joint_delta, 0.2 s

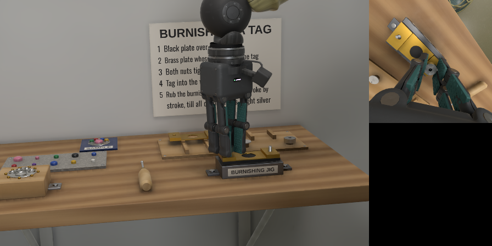R joints 147 26 49 121 -47 -62 65, 560 -38 57, 0 1 -100, 0 100 1, 21. Torso joints 398. Camera -155 589 334, 78 -58 -24, -60 -80 -3

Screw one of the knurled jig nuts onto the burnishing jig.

R547457441498555542728479
